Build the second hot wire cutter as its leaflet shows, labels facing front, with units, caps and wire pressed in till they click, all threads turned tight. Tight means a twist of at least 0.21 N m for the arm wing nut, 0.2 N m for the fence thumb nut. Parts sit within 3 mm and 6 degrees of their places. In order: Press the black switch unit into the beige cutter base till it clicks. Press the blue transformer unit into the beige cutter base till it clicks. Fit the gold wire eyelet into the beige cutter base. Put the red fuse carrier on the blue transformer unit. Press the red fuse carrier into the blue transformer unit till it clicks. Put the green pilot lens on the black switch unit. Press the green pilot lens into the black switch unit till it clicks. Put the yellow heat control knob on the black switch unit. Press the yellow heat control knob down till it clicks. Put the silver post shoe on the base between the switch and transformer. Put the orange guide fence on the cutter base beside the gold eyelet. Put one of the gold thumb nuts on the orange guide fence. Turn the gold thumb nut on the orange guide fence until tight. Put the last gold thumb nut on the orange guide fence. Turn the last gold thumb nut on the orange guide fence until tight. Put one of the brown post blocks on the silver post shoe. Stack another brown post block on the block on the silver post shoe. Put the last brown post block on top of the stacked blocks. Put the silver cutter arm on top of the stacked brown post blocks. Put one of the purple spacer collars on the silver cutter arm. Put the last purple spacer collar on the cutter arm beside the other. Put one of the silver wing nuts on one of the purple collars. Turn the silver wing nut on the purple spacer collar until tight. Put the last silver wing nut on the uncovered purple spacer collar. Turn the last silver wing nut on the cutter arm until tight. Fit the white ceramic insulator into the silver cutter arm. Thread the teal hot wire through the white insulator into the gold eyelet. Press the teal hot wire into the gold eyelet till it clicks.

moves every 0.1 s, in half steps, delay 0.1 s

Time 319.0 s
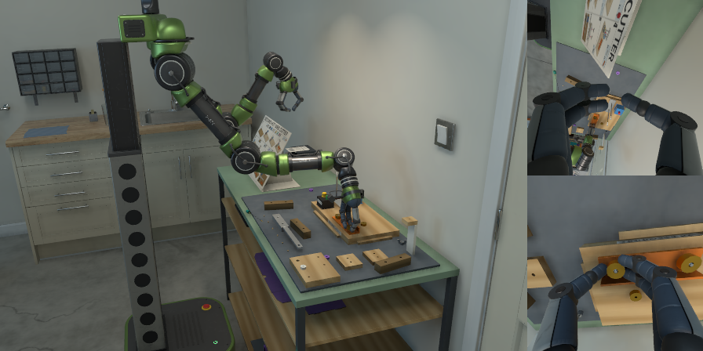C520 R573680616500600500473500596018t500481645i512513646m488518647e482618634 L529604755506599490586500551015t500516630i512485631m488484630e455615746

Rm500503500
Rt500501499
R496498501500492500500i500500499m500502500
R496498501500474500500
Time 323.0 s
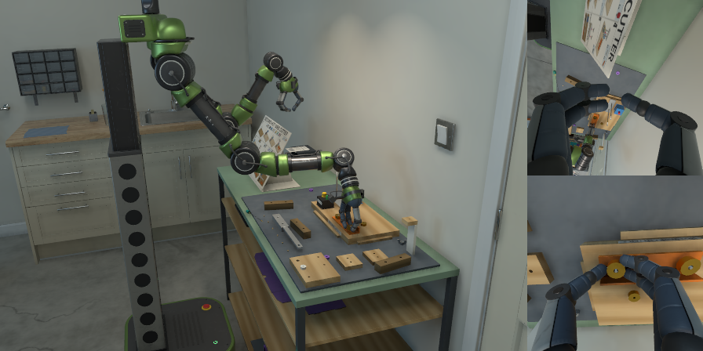C520 R573680616499600500466500594020t500480643i512515645m488519646e481619634 L529604755506599490586500551015t500516630i512485631m488484630e455615746

R498498500500446498500
R498498500500450500500t500496502i500503501m500497500
R498498500500464500500m500496500
hold
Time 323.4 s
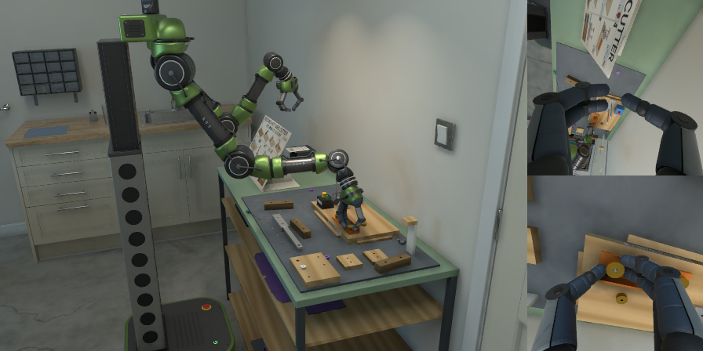C520 R573680617500600500438500579021t500479644i512516645m488518646e476622633 L529604755506599490586500551015t500516630i512485631m488484630e455615746

Ri500502501m500496500
Rt500510497i500493498m500493497
Rt500522491i500484494m500484493
Rt500530485i500477490m500477489
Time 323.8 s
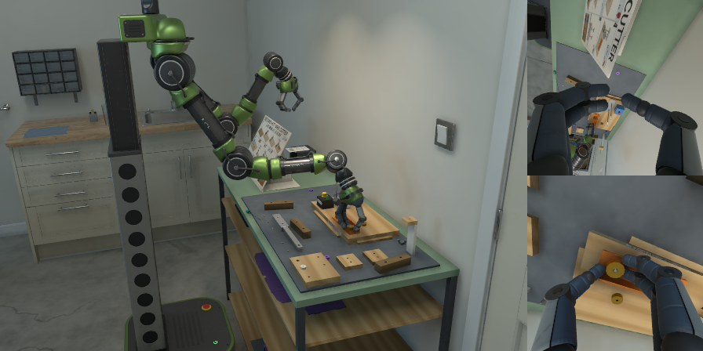C520 R573680617500600500432500573022t500478645i512517646m488516647e475623633 L529604755506599490586500551015t500516630i512485631m488484630e455615746

R498498500500508500500t500521490i500485494m500482492
R496496501500520500500t500518493i500486495m500483493
R496496501500534500500t500517493
R498496500500544498500i500487495
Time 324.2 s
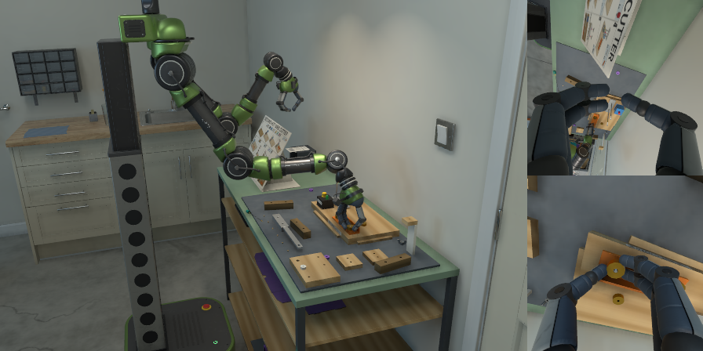C520 R574680616500600500435500576016t500482643i512514645m488515646e475623633 L529604755506599490586500551015t500516630i512485631m488484630e455615746

R498496500500550498500
R498496500498552500500t500519492m500481492
R498496500498546500500t500522490i500486494m500479490
R498496500500536500500t500524488i500485493m500476489
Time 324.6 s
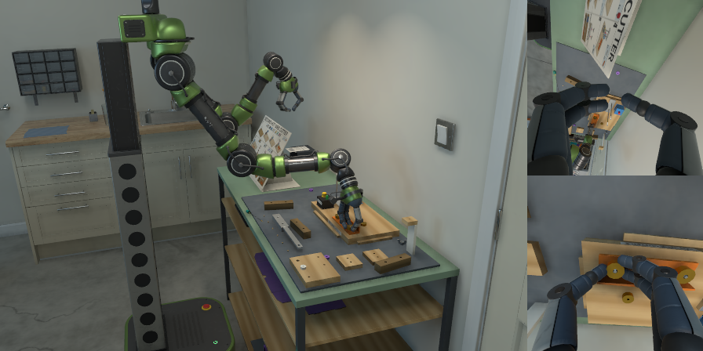C520 R573680617500600500459500591014t500482643i512512645m488515646e479620634 L529604755506599490586500551015t500516630i512485631m488484630e455615746

R498496500500522500500t500525487i500484492m500475488
Rt500524488
hold
hold
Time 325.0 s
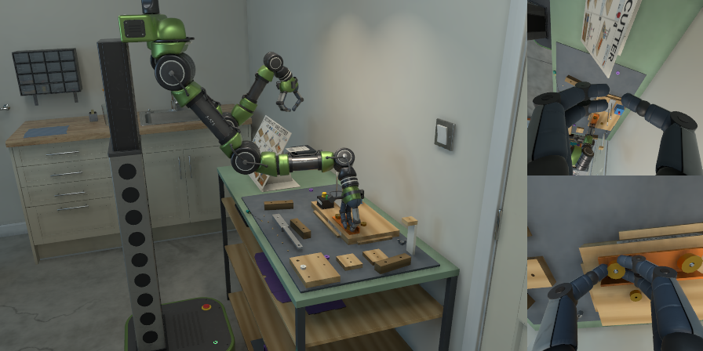C520 R573680616500600500474500596013t500483643i512511644m488515646e482618634 L529604755506599490586500551015t500516630i512485631m488484630e455615746

Rt500518492i500488495m500481492
Rt500506498i500496499m500493498
Rt500499500i500501500m500501500
Rt500498500i500502500m500502500
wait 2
R498498500500498500500
R498498500500482500500
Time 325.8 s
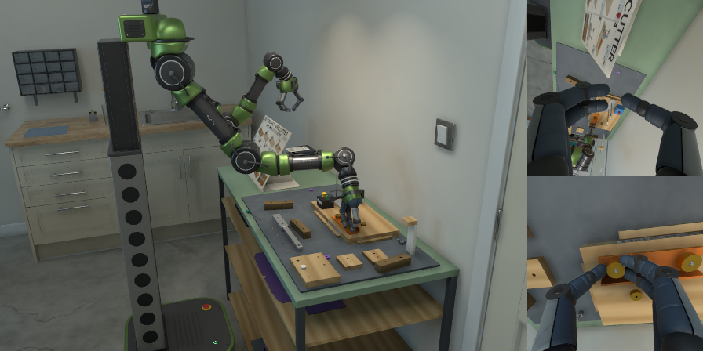C520 R573680616500600500474500597019t500480643i512514645m488518646e482618634 L529604755506599490586500551015t500516630i512485631m488484630e455615746

R498498500500464500500
R498498500500452498500i500499499
R498498500500448498500
R498498500500446500500
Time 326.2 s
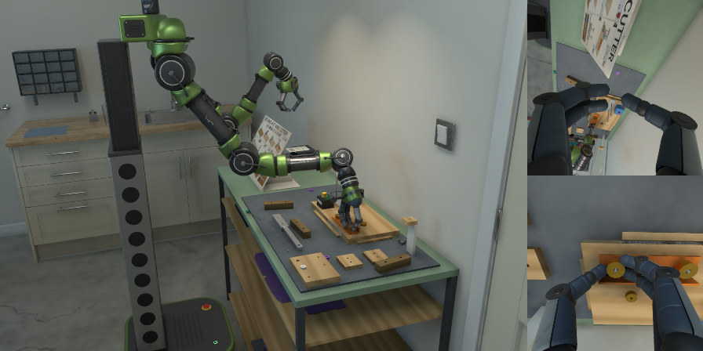C520 R573680617499600500458500591019t500480643i512515645m488518646e480620634 L529604755506599490586500551015t500516630i512485631m488484630e455615746

R498498500500450500500t500499501i500500501m500497499
R498498500500464500500t500507498i500494499m500492497
Rt500511497i500492498m500489497
R498498500500504498500t500512496i500490497m500490497
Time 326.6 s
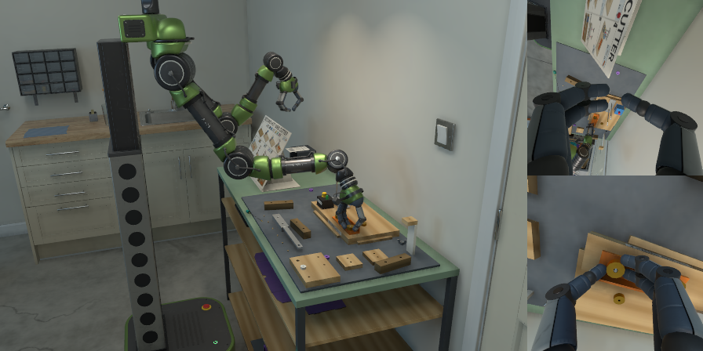C520 R573680616499600500434500575019t500480644i512516646m488517646e475623633 L529604755506599490586500551015t500516630i512485631m488484630e455615746

R498498500500518498500t500514495i500488496m500488496
R498498502500534500500t500517493i500486494m500486494
R498498502500544500500
R498498500500552500500t500519491i500485493m500483493
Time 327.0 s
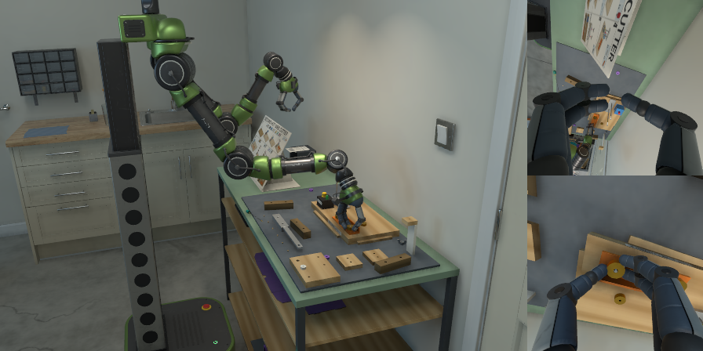C520 R573680616500600500439500579016t500482643i512514645m488516646e476622633 L529604755506599490586500551015t500516630i512485631m488484630e455615746

R498498500500552498500t500522490i500484493m500481492
R498498500500546500500t500524488i500483492m500478490
R500496502500536500500m500477490
R500496502498522500500i500484493
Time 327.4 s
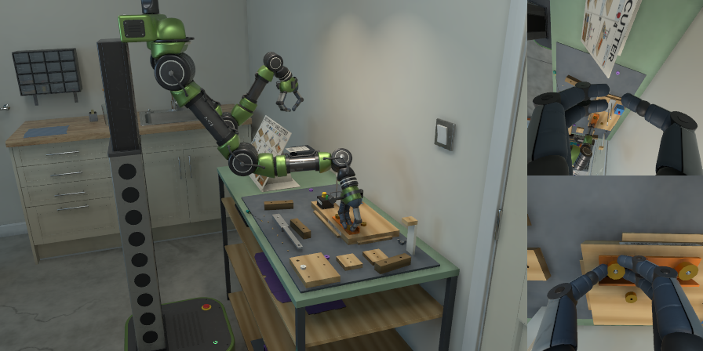C520 R573680616500600500465500594014t500483643i512511644m488516646e480620634 L529604755506599490586500551015t500516630i512485631m488484630e455615746

hold
hold
hold
R500496500500502500500t500517492i500488495m500483493
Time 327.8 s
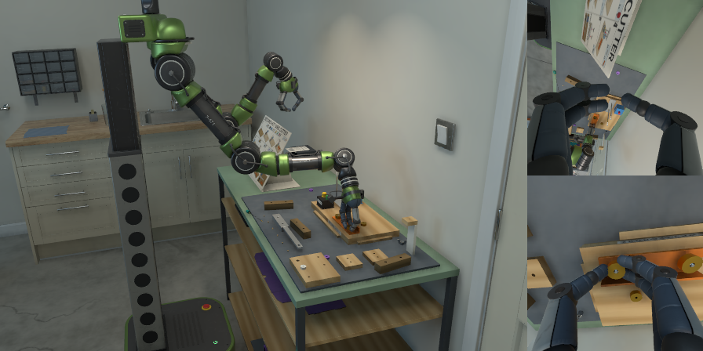C520 R573680616500600500473500596013t500483643i512511644m488516646e482618634 L529604755506599490586500551015t500516630i512485631m488484630e455615746

Rt500506498i500496498m500494498
Rt500499500i500501500m500501500
Rt500498500i500502500m500502500
R500498502500498498500i500501500
R498498502500482498500
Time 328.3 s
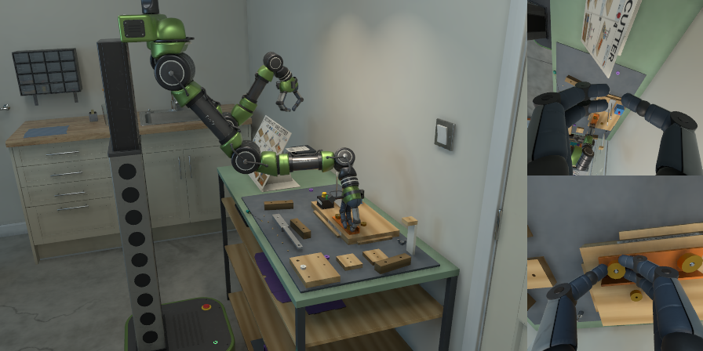C520 R573680616500600500474500597018t500481643i512514645m488519646e482618634 L529604755506599490586500551015t500516630i512485631m488484630e455615746

R498498502500466500500m500499500
R498498500500452500500t500501500
R498498500500448500500i500498499
R498498500500446500500
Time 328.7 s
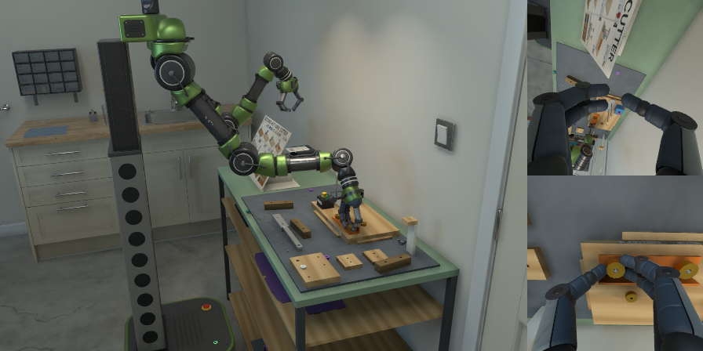C520 R573680617500600500459500591019t500481643i512515645m488518646e480620634 L529604755506599490586500551015t500516630i512485631m488484630e455615746

R498498500500450498500t500495502i500503501m500497500
R498498500500464498500m500496500
hold
Rt500503500i500498500m500498499
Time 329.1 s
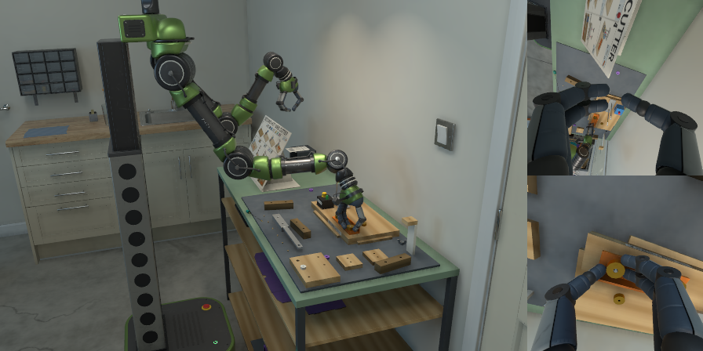C520 R573680616500600500434500575023t500477644i512517646m488517646e475623633 L529604755506599490586500551015t500516630i512485631m488484630e455615746

R498498500t500516495i500489497m500489496
Rt500526488i500480492m500481491
Rt500524488i500481492m500480491
Rt500518492i500485494m500483493
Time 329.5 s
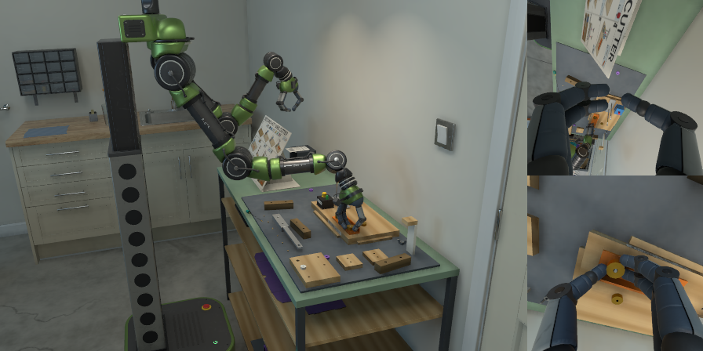C520 R574680616500600500432500573016t500482644i512514645m488515646e475623633 L529604755506599490586500551015t500516630i512485631m488484630e455615746

R498496500500502500500t500520491i500483493m500481492
R498496502500510500500t500522490i500481492m500479491
R498496500500520500500t500525488i500479491m500477490
R498496500500532500500
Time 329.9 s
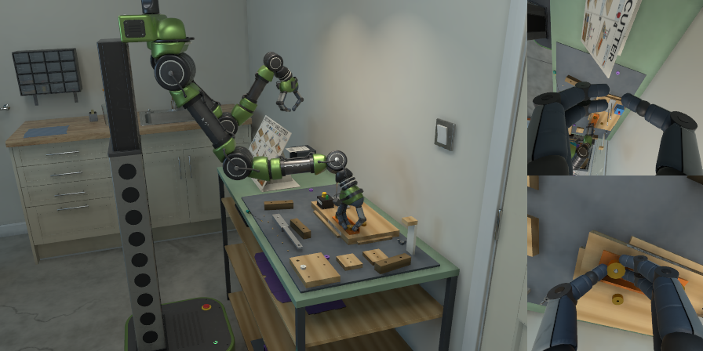C520 R574680616500600500433500574015t500482643i512514645m488515645e475623633 L529604755506599490586500551015t500516630i512485631m488484630e455615746

R498496502500544500500m500476489
R498496502498552498500
R500496502498552498500
R500496502498546498500i500483492
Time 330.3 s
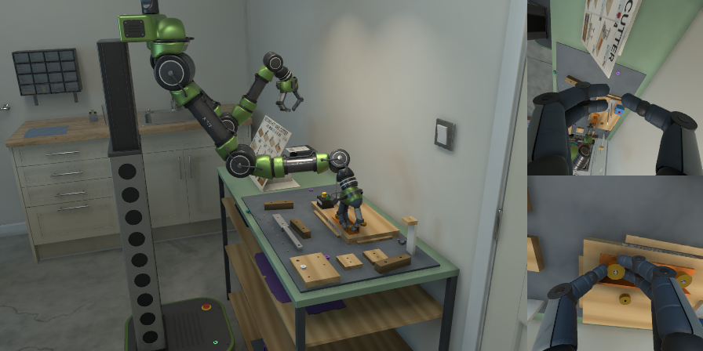C520 R573680616499600500452500588014t500483643i512511645m488516646e478621633 L529604755506599490586500551015t500516630i512485631m488484630e455615746

R502496500500536500500
R502496500500522500500i500485493m500474488
R502496500500512500500
hold
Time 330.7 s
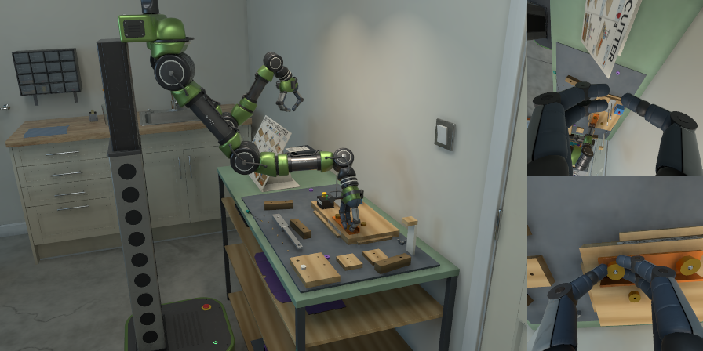C520 R573680616499600500472500596013t500483643i512510645m488516646e482619634 L529604755506599490586500551015t500516630i512485631m488484630e455615746

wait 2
R500498500
R498498500500500500500t500519492i500488495m500479492
Rt500506498i500496499m500493498
Rt500499500i500501500m500501500
Rt500498500i500502500m500502500
Rt500497500i500503500m500503500
Rt500497500i500503500
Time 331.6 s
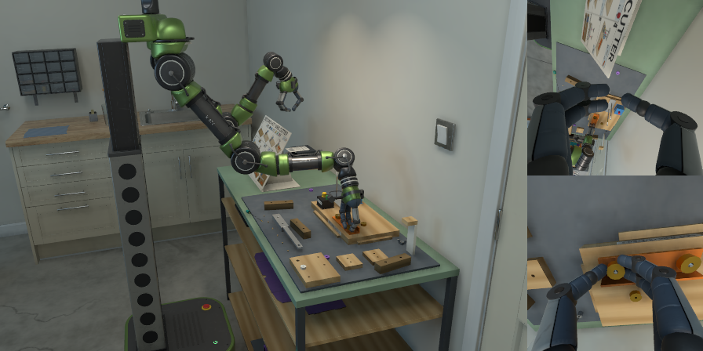C520 R573680616499600500474500596018t500481643i512512645m488519646e482618634 L529604755506599490586500551015t500516630i512485631m488484630e455615746

R498500500m500502500
Rt500500499i500502499m500502500
Rt500502500
Rm500502500
R498496500t500502500
R496486501i500499500m500502500
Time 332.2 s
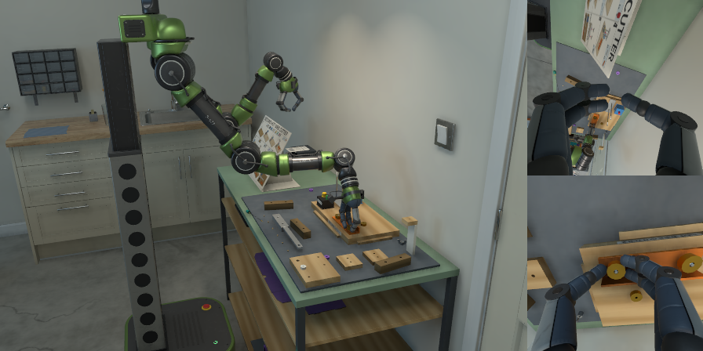C520 R573680616499600500474500597021t500480643i512516645m488520646e482618634 L529604755506599490586500551015t500516630i512485631m488484630e455615746

R496472501t500497501i500506501m500507501
R496446501t500486502i500517502m500514501
R490430503500500498500t500477502i500526502m500521501
R460442514504498487500t500471501i500531501m500526500
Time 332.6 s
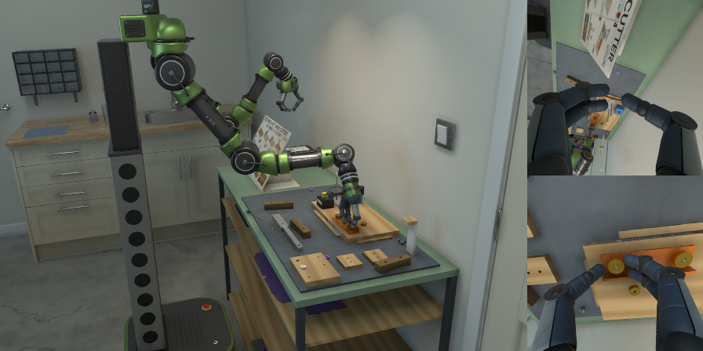C520 R573675616500600500474500597036t500474645i512524646m488529647e482619634 L529604755506599490586500551015t500516630i512485631m488484630e455615746

R423472523507494477500t500470500i500531500m500528499
R391500530510492468500t500470500i500527500m500526500
R381510533511492464500t500476501i500526500m500525500
R378516534513494462500t500485500
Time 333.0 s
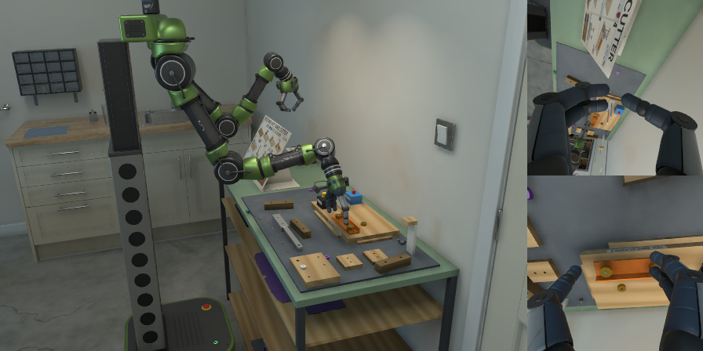C520 R561670620513599504471500596105t500438646i512559647m488561647e466628634 L529604755506599490586500551015t500516630i512485631m488484630e455615746

R380518533513494464500t500492499i500510499m500509499
R381520533513492464500
R385518533513492464500
R401516528512494468500
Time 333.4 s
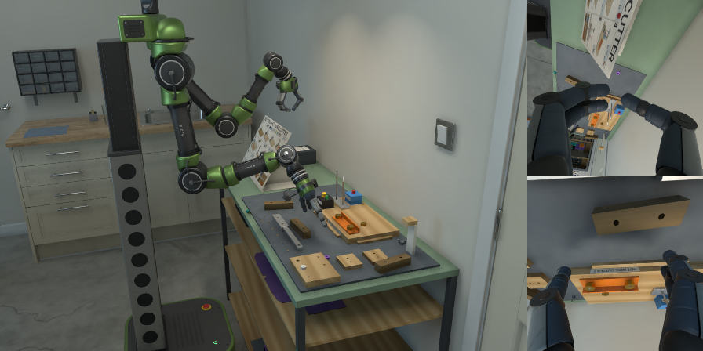C520 R541673626534593512467500594126t500426645i512573647m488573647e434636634 L529604755506599490586500551015t500516630i512485631m488484630e455615746

R423512523509496477500t500499500
R454506515504498485500
hold
hold
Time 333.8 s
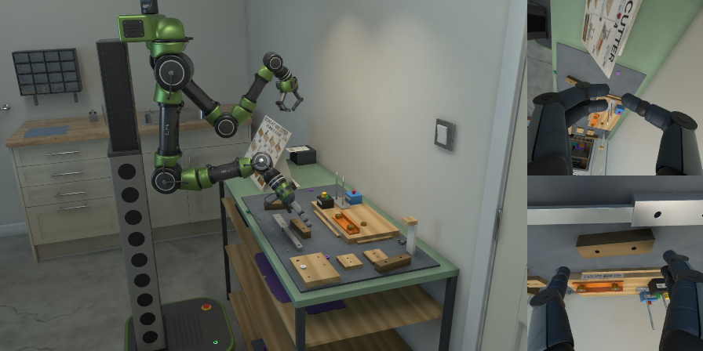C520 R529675630546587517465501594126t500425645i512573646m488574646e411635634 L529604755506599490586500551015t500516630i512485631m488484630e456615747

hold
hold
hold
hold
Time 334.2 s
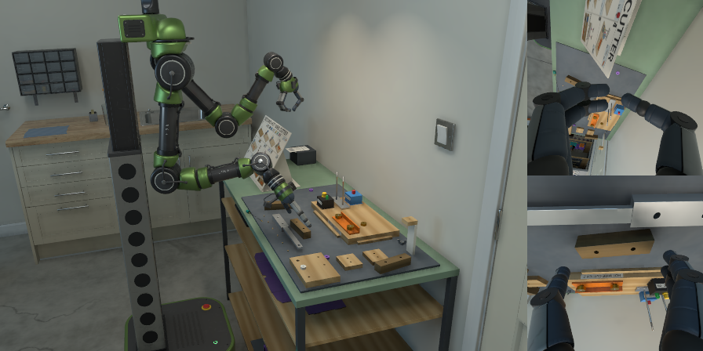C520 R529675630547587517465501594126t500425645i512573646m488574646e410635634 L529604755506599490586500551015t500516630i512485631m488484630e456615747

R498518500
R498538502
R498548502
R498544500502500500500
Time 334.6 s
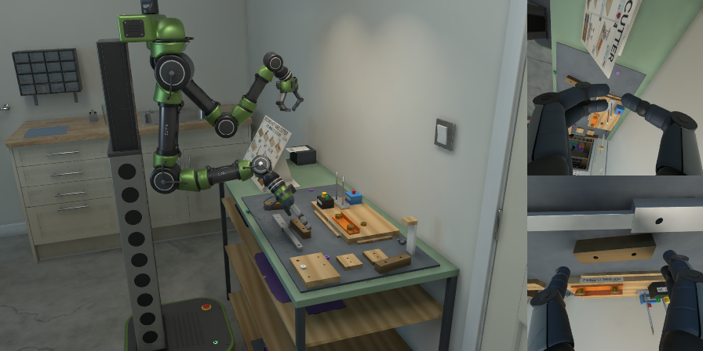C520 R529679630547587517465501594126t500425645i512573646m488574646e410635634 L529604755506599490586500551015t500516630i512485631m488484630e456615746

R498538500
R498532500
R498522500
hold
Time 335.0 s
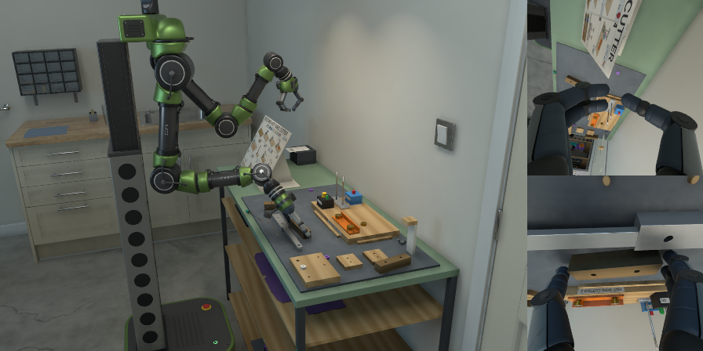C520 R529685630547587518465500594126t500425645i512573646m488574646e410635634 L529604755506599490586500551015t500516630i512485631m488484630e456615747

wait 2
Rt500505500i500495500m500495500
Rt500506500
Rt500502500i500495500m500495500
Rt500498500i500495500m500495500
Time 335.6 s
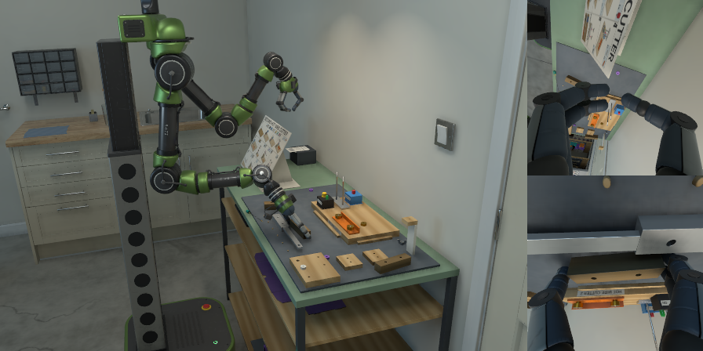C520 R529686630547587518465500594124t500429645i512569647m488570647e410635634 L529604755506599490586500551015t500516630i512485631m488484630e456615747

Ri500498500m500495500
Ri500501500m500495500
Rt500507502i500497501m500498501
Rt500518505i500488503m500491503
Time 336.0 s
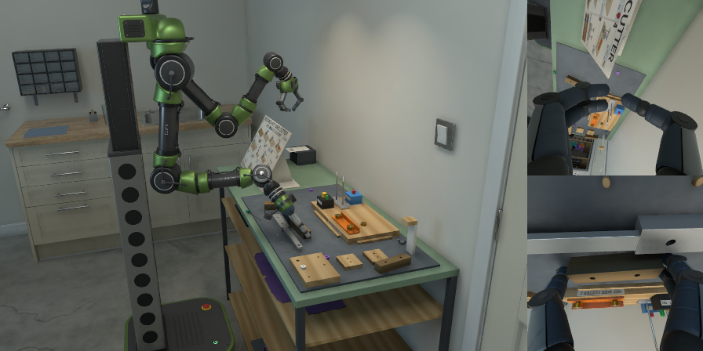C520 R529686630547587518465500594124t500426645i512568646m488565646e410635634 L529604755506599490586500551015t500516630i512485631m488484630e456615747

Rt500528505i500480503m500483503
Rt500528504i500478503m500478503
Rt500525504i500477503m500477503
Ri500476503m500476503
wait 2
R498488500
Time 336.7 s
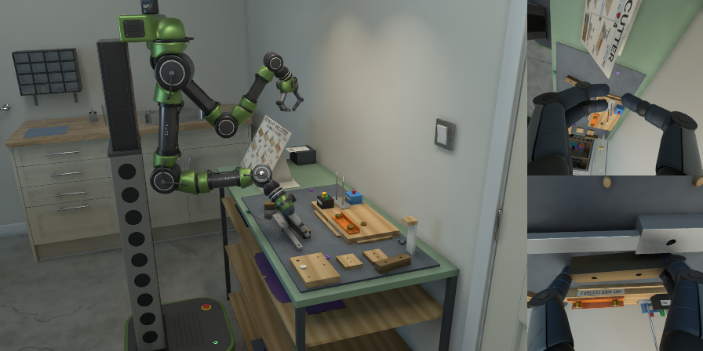C520 R529686630547587518465500593116t500433647i512566647m488566647e410635634 L529604755506599490586500551015t500516630i512485631m488484630e456615746

R501476504
R515452520
R532434540
R553422561500502500500
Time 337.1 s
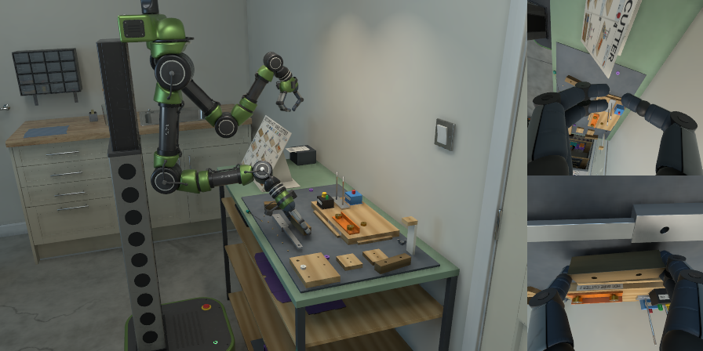C520 R530681632547587518465500594116t500433647i512566647m488566647e411635634 L529604755506599490586500551015t500516630i512485631m488484630e456615747

R565420574500504500500
R572420583500504500500
R573422585500504500500
R573420587500504500500
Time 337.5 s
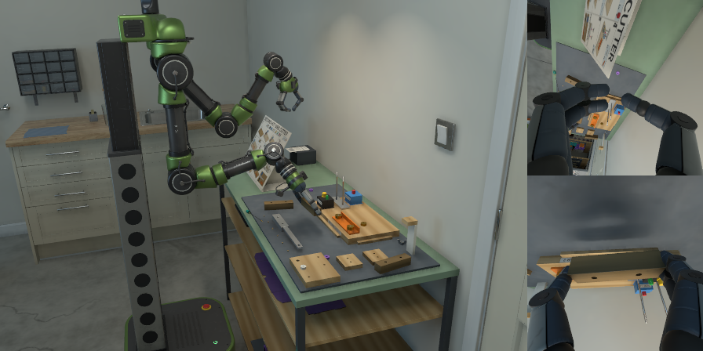C520 R542668644547587517467500594116t500433647i512566647m488566647e424636634 L529604755506599490586500551015t500516630i512485631m488484630e456615746

R573420587500504500500
R573420587500504500500
R573422585502504500500
R573422585
